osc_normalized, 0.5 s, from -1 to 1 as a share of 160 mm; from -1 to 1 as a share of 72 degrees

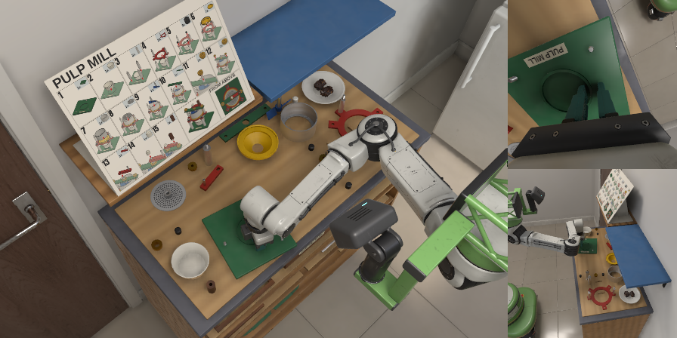R 757 197 38, 0 0 -100, -93 36 0, 22. Base. Camera 341 601 1359, 39 -36 -85, -68 -74 0

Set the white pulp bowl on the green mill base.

[0.042, 0.261, 0.163, -0.012, -0.051, 0.175, 0.60, 0.000, 0.000, 0.000]
